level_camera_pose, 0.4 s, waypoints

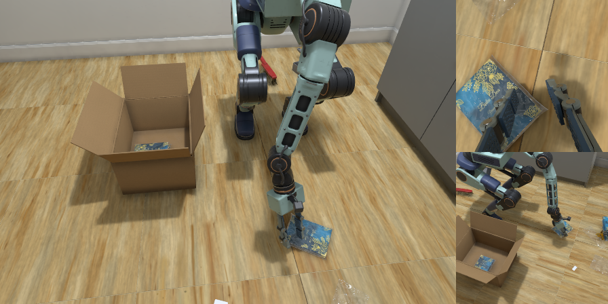R 206 880 507, 22 92 -33, -83 0 -56, 46. Camera 951, 0 70 71, 100 0 0
R551720377522592467417500444046

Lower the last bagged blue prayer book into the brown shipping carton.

R566720385527594478438500422046
